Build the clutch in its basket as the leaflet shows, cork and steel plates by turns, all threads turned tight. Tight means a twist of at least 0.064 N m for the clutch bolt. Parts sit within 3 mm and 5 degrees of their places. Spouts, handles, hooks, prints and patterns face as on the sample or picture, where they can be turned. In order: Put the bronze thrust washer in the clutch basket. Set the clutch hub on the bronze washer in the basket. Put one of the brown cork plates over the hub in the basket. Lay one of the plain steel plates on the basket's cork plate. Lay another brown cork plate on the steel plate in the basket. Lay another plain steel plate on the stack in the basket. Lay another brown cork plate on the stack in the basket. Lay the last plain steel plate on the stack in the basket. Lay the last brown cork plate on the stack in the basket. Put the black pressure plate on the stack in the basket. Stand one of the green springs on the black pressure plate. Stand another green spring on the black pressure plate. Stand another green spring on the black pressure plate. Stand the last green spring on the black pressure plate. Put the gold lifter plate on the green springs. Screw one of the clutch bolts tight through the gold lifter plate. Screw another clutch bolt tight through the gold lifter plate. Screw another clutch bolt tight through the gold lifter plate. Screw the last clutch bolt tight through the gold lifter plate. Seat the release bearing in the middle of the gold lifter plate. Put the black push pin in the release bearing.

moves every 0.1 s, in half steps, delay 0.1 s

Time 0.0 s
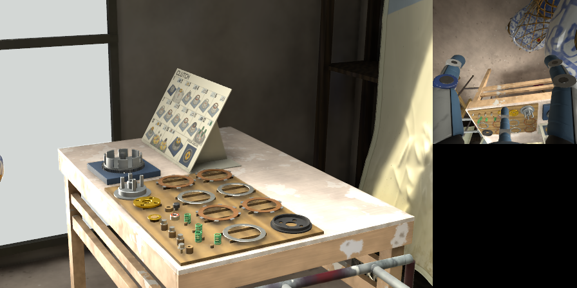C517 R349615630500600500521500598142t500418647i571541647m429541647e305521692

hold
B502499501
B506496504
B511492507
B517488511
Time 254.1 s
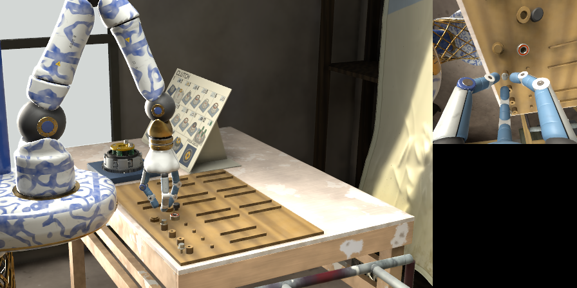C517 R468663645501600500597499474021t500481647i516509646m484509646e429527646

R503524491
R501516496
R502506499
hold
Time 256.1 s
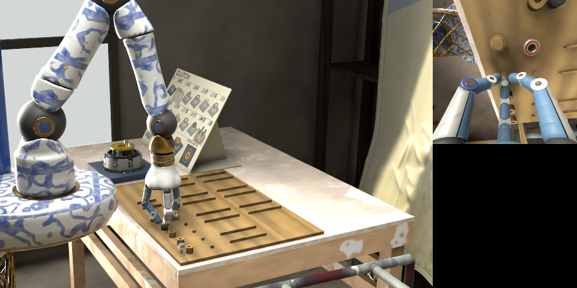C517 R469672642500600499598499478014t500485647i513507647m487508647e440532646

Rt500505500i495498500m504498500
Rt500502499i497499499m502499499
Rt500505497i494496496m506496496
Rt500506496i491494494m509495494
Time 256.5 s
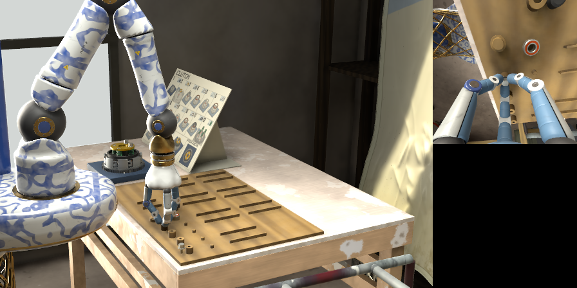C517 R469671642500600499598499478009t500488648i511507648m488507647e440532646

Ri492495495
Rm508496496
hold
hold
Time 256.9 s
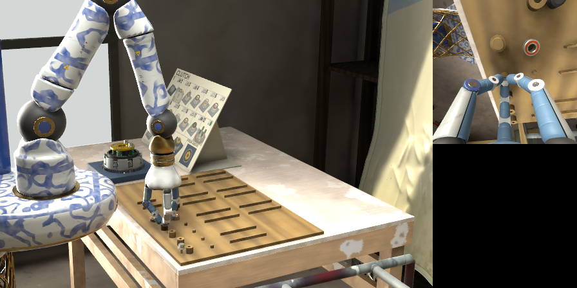C517 R469672642500600499598499478008t500489646i510506646m489506646e440532646

R500492500
R500482500
R500474500
R498468501
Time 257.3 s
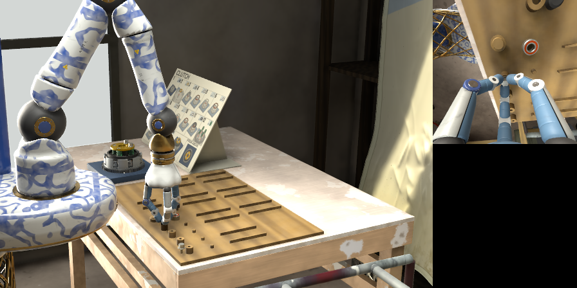C517 R469670642500600499598499478008t500489646i510506646m489506646e438531646

R497460505
R494454514
R489464526500490500500
R484480538500480500500
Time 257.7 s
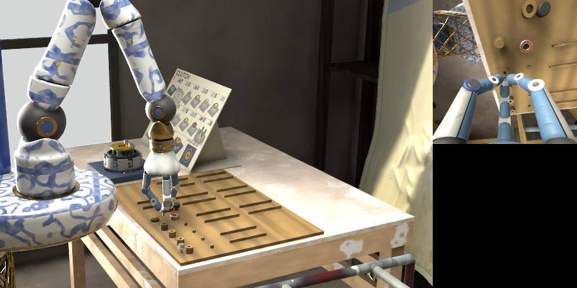C517 R468662644501600499598499478008t500489646i510506646m489506646e429527645

R476490559500472500500
R467490579500468500500
R462486591501464502500
R462486595501462502500
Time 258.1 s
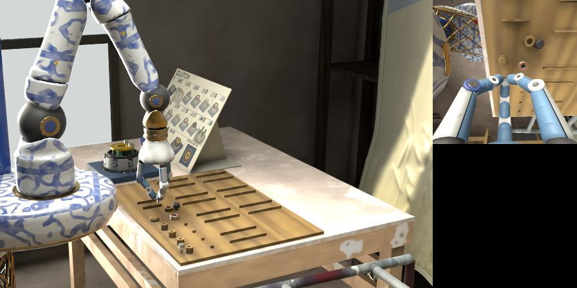C517 R463658656501600499600499497008t500489646i510506646m489506646e422525647

R462486595501462502500
R460486596502462499500
R462486595502462499500
R462486595501462502500
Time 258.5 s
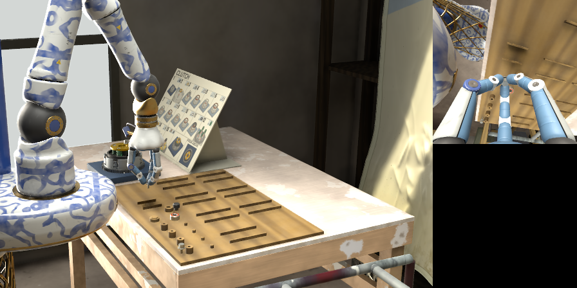C517 R455655676501600499597499525008t500489646i510506646m489506646e417525651

R462486595501460502500
R462486595502460501500
R461486593502462501500i493494496
R462486595502462501500e491510538
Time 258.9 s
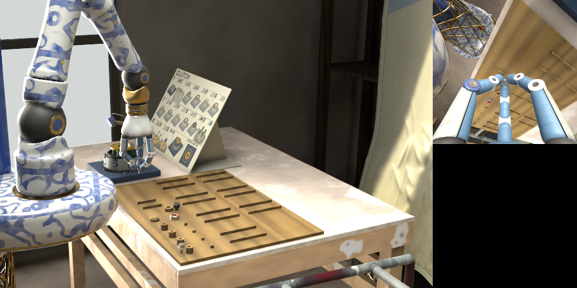C517 R447652696501600499586500552008t500489646i510506646m489506646e415526657

R462486595502462501500e491514540
R461486593501462502500
R464488588500462500500
R466490581502462499500
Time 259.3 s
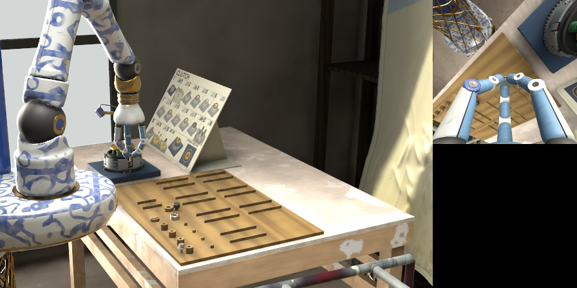C517 R439650717500600499568500574008t500488646i511506646m489506646e413529665

R471492571502466501500
R473492564502470501500
R470494574502470499500
R464494588502470499500
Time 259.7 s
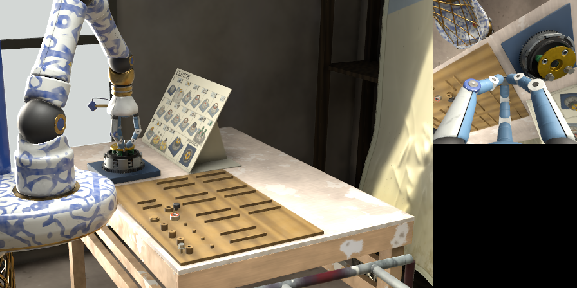C517 R432648733500600500547500588008t500488646i511506646m489506646e414532673

R462496595500468500500
R464500590500466500500
R470502574502470501500
R477506555502476501500
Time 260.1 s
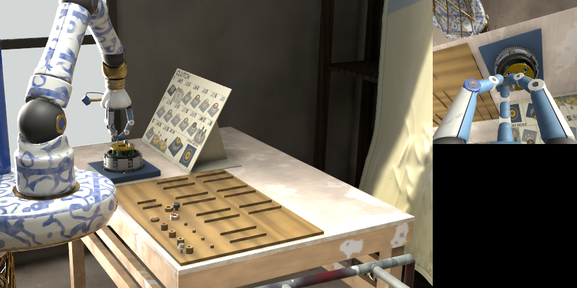C517 R425647752501600499525501597008t500488646i511506646m489506646e414540684

R486514531502486499500
R493520517
R497514505
hold
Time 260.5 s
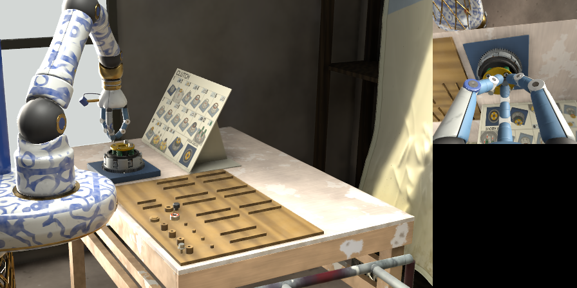C517 R421650760500600500513500599008t500488646i511506646m489506646e414545690

hold
hold
hold
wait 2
R501500502501500502500
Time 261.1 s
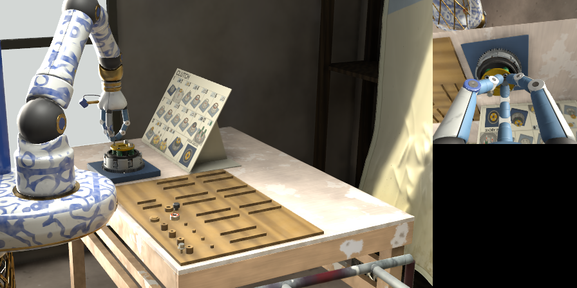C517 R421651760500600500514500599008t500488646i511506646m489506646e414545690

R502500501
R502502501499500502500
hold
R500504500
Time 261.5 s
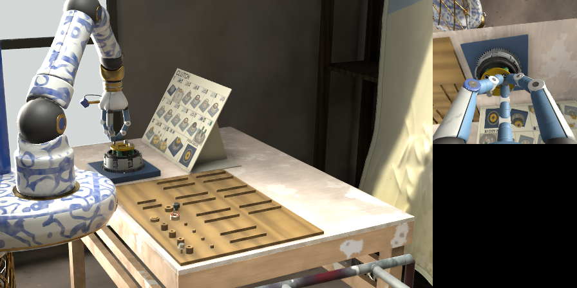C517 R421651760499600500514500599008t500488646i511506646m489506646e415546691

R500508500
R500508500
hold
hold
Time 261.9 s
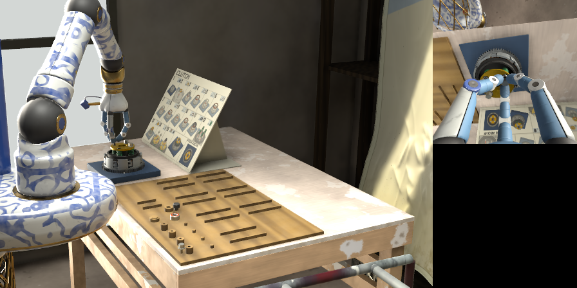C517 R421652761499600500514500599008t500488646i511506646m489506646e415546691

hold
R500500500500456500500t500509495i488493493m510494494
R502502499500414500500t500510495i487492492m512493493
R504502499500396500500
R502502499500396500500t500510495
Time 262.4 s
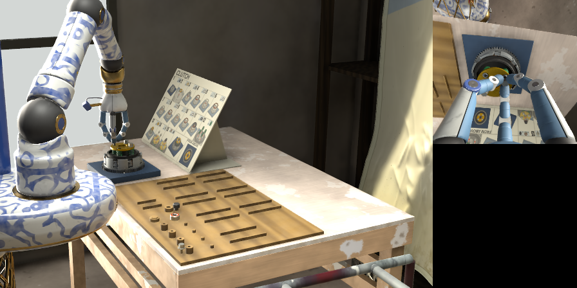C517 R421653761499600500483500599007t500489646i510506646m489506646e417547691

R500500500500396500500
R500500500500396500500
R502502499500394500500
R500502500500394500500
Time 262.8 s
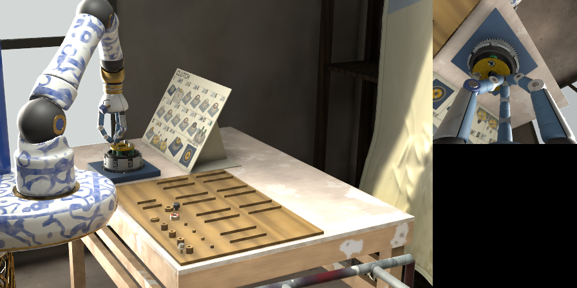C517 R422653761499600499419500559007t500489646i510506646m489506646e423549691

R500502500500396500500
R500502500500396500500
R502502499500396500500
R502500501500396500500
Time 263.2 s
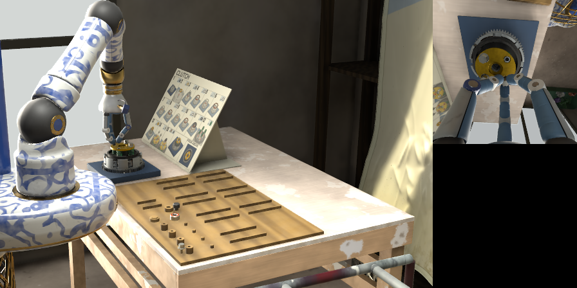C517 R422653761500600499401500486007t500489646i510506646m489506646e429551690

R500500500500394500500
R501502502500394500500
R501502502500396500500
R500502500500396500500
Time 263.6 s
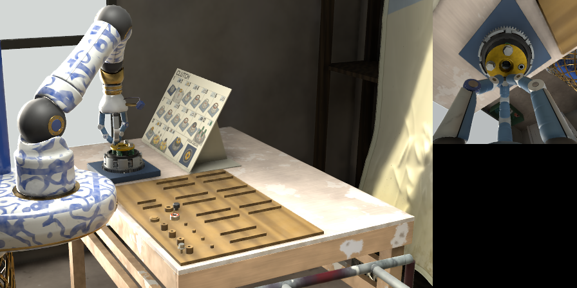C517 R422653761501600499439500420007t500489646i510506646m489506646e435554690

R500502500500396500500
R500502500500402500500
R501500502500438500500
R500500500500484500500
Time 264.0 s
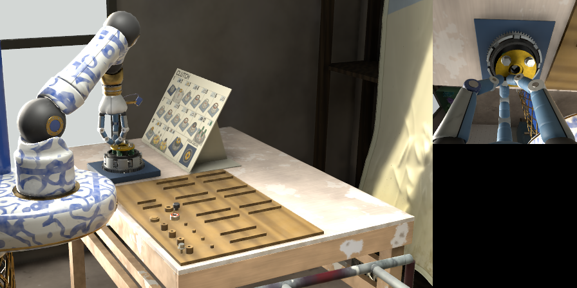C517 R422654761501600500510500401007t500489646i509507646m489505646e440558689

R500500500500540500500i490489492m512497494
R500500500500586500500
R500500500500606500500
R502500499500610500500
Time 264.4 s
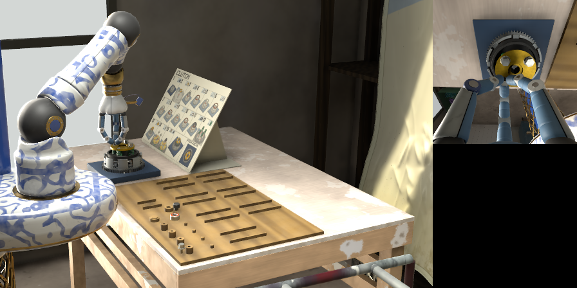C517 R422654761501600500489500401005t500489646i509506646m490505645e439557689

R502500499500610500500
R502500499499608498500
R501500498499608498500
R501500498500610500500i487492491m510492494
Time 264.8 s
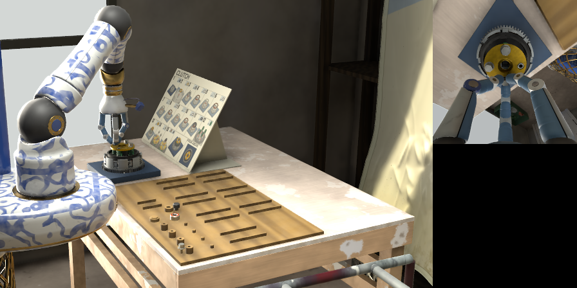C517 R422654761500600499421499439006t500489646i511504646m491507645e433554690

R501500498500610500500
R499500498500610500500
R499500498500608500500i486493492m509491494
R499500498500608500500
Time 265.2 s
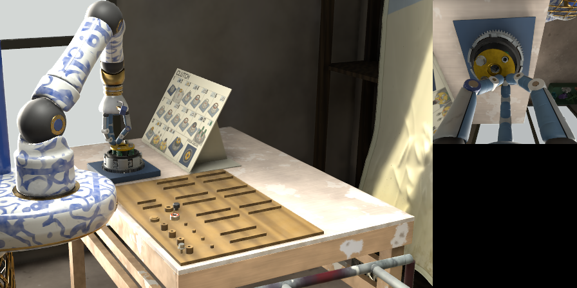C517 R422654761499600499401499515007t500489646i511504646m491507646e427551691

R499500498500610500500
R499500498500610500500
R500500500500608500500e462490505
R500500500500608500500
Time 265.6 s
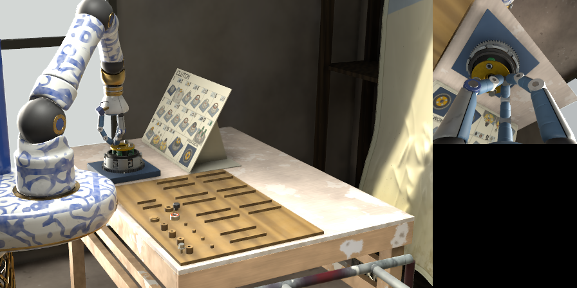C517 R422654760499600500442499582007t500489646i511505646m490507646e422548691

R498500501500608500500
R498500501500608500500
R498500501500608500500
R500500500500610500500i486494492m509491494
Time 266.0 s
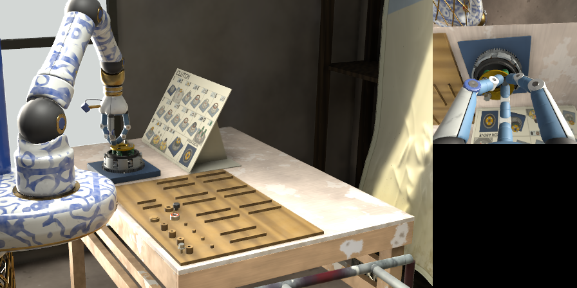C517 R421654760499600501518499598007t500489646i511505646m490506646e414547692

R500500500500610500500
R501500502500608500500
R501500502501608502500
R501500502501608502500
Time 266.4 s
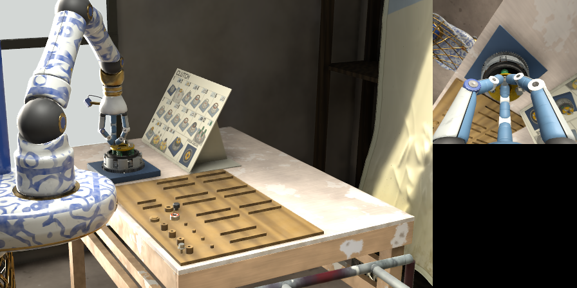C517 R421654761500600501583500555007t500489646i510505646m490506646e408546693

R500500500500610500500
R500500500500610500500
R500500500500608500500
R501500502500608500500
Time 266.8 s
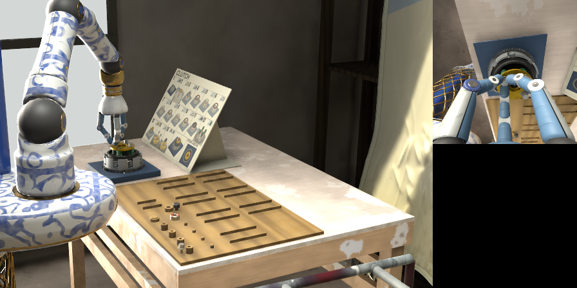C517 R422654761500600501598500478007t500489646i510505646m489505646e402547694

R501500502500610500500
R502500501500610500500
R502500499500608500500
R502500499500608500500
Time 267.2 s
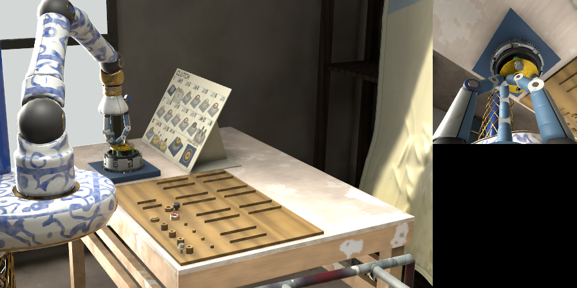C517 R422654761501600500552500415007t500489646i509506646m489505646e395549696

R502500499500608500500
R502500499500602500500t500508496i491494495m508494496e466516510
R502500499500566500500t500503499i497498499m503498499
R501500502t500499500i501500500m499500500
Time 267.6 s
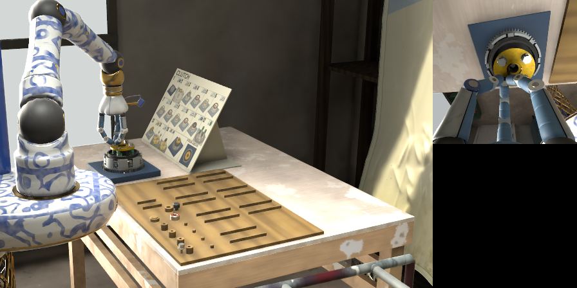C517 R422654760501600500477500403007t500489646i509506646m489505646e389551697

Rt500498500i501501500m499500500
Ri501501499m498500499
Rt500497500i502501499m498500499
Rt500496500i503501499m497501499
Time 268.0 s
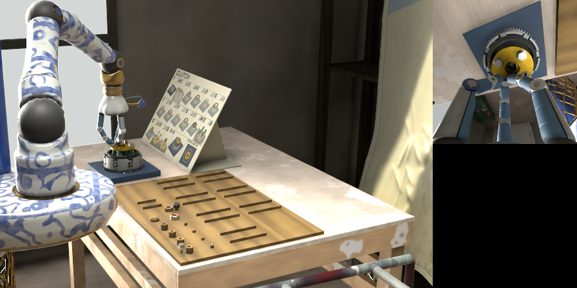C517 R422655761501600500467500406012t500487646i511507646m487507646e388552698

Ri503501500m497501500
Rt500497500
Ri502501501m500501501
Rm500501501
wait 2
R500498500500456500500
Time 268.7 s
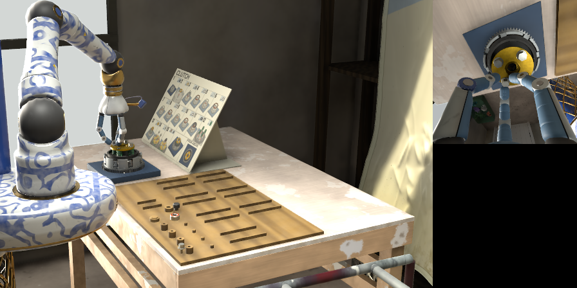C517 R422655761501600500467500406020t500482646i515509646m484509647e388552698

R500496500500412500500
R500496500500392500500
R500496500499392498500
R499496498500392500500
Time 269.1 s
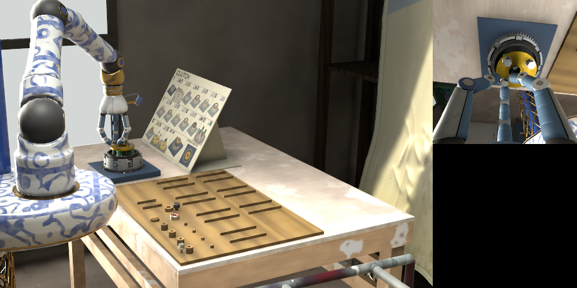C517 R422654761501600500517500402020t500482646i515509646m484509647e392550697

R499498498500390500500
R500500500502390499500
R500500500502392499500
R500498500500392500500
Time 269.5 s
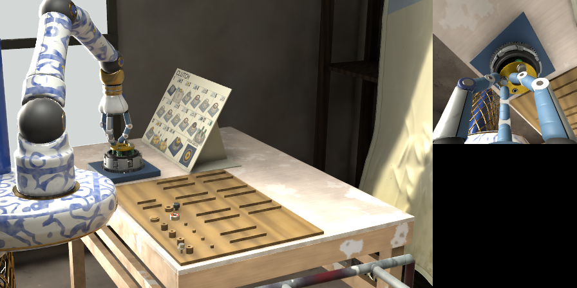C517 R422654761501600501583500444020t500482646i515509646m484509647e398547695

R500498500500392500500
R500500500500392500500
R499500498500392500500
R499498498500390500500
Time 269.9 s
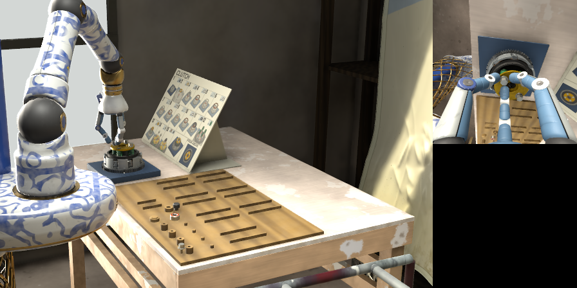C517 R422654761500600501598500521020t500482646i515509646m484509647e405546693

R500498500500390500500
R500500500498392501500
R500500500498392501500
R502500499500392500500
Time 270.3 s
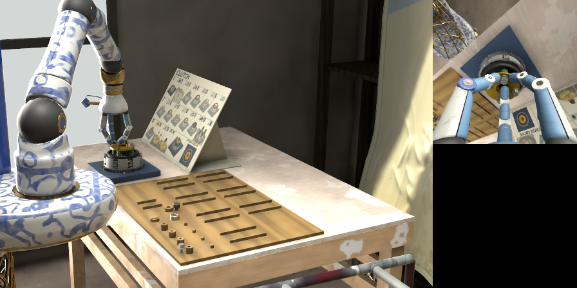C517 R422654761499600501553500585020t500482646i515509646m484509647e412546692

R501500498500392500500
R499500498500390500500
R500498500500390500500
R500498500500392500500
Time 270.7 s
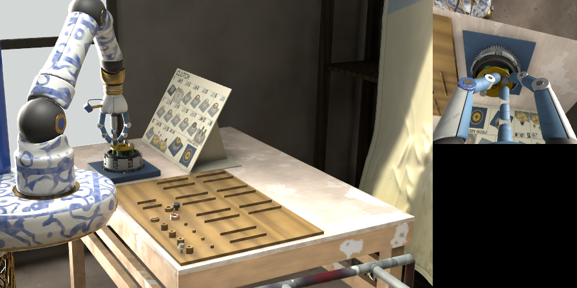C517 R422654761499600500476500597020t500482646i515509646m484509647e418547691

R500500500500392500500
R500500500498392501500
R500500500498392501500e521510500
R500500500500392500500
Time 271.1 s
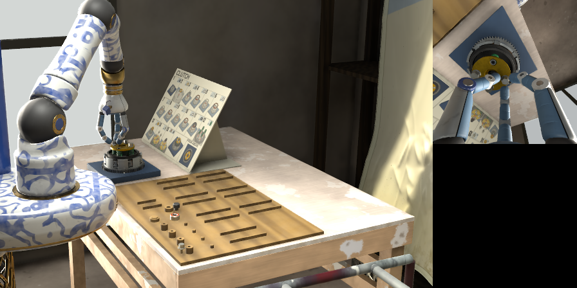C517 R422653761499600499413500550020t500482646i515509646m484509647e424549691

R499500498500390500500
R501500498500390500500
R502500499500392500500t500503500i498499500m503499500
R500502500500392500500t500505500i496498500m505498500
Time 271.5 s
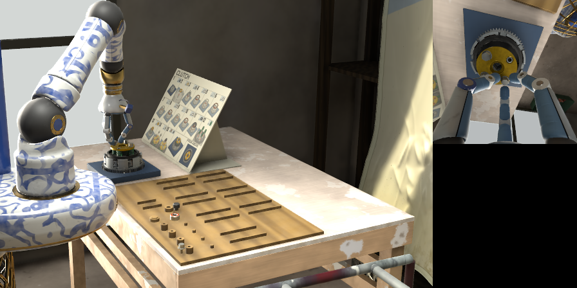C517 R422653761500600499404500472020t500482646i515509646m484509647e429551690

R500504500500392500500
R500502500500390500500t500505500i496498500m505497500
R500502500500398500500t500505500i496497500m501499500
R500500500500436500500t500503500i496497500
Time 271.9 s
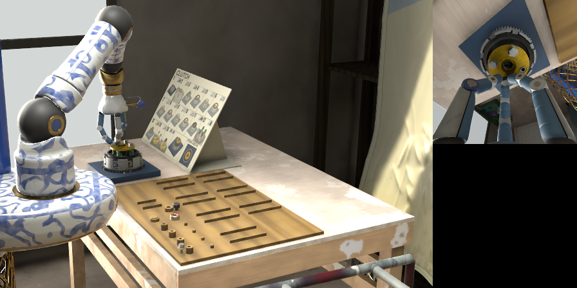C517 R422654761501600499453500412011t500487647i512507647m488507647e435555690

R500500500500484500500t500501499i499499499m504498498
R499500498500542500500t500504498i495497497m509496496
R499500498500586500500t500508496i491495494m513494494
R500500500500606500500t500509496i489494494m512494494
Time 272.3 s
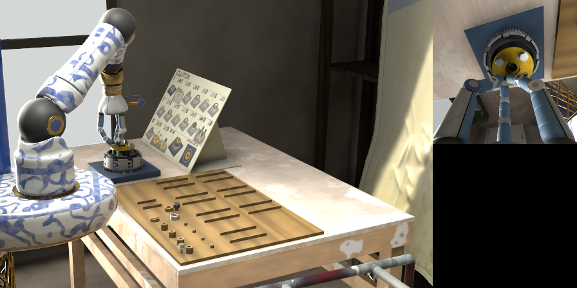C517 R422654761501600500467500405009t500488647i511506647m488506647e437555690

R500500500500608500500i489495494m511493494
R500500500500608500500
R499500498500610500500
R500500500500610500500
